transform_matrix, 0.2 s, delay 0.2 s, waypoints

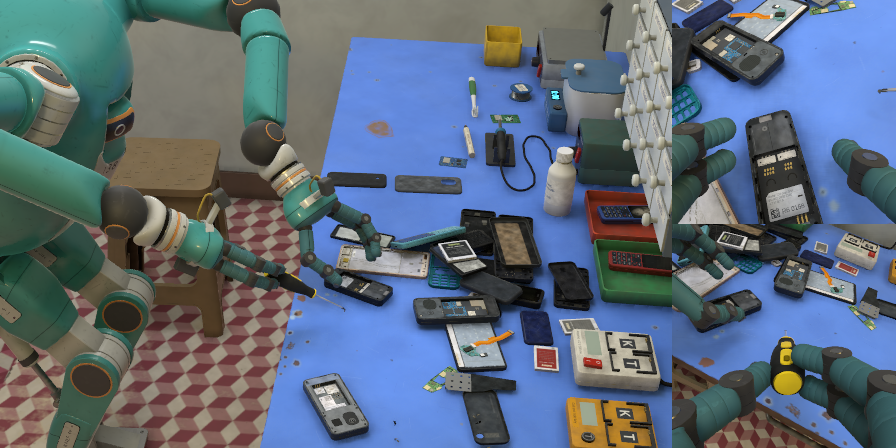R 478 -415 874, 82 26 -52, 43 -87 24, 12, tips 0 -15 145, 12 13 146, -12 16 146. L 590 -292 815, 65 -40 -64, -64 -74 -18, 62, tips 0 40 145, 12 -39 146, -12 -39 147. Camera 684 -1731 1784, -7 85 -53, 100 10 2
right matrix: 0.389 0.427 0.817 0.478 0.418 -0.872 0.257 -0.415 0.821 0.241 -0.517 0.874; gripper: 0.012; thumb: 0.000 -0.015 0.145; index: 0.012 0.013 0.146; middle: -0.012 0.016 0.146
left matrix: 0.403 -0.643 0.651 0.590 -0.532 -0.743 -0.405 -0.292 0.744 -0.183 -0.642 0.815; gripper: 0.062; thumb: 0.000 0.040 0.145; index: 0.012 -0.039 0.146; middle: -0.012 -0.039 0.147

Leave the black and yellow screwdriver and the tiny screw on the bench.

right matrix: 0.253 0.207 0.945 0.454 0.173 -0.971 0.166 -0.409 0.952 0.122 -0.282 0.830; gripper: 0.000; thumb: 0.000 0.003 0.137; index: 0.012 0.001 0.141; middle: -0.012 -0.003 0.138
left matrix: 0.250 -0.748 0.615 0.590 -0.609 -0.615 -0.500 -0.297 0.752 -0.250 -0.609 0.818; gripper: 0.061; thumb: 0.000 0.039 0.145; index: 0.012 -0.038 0.146
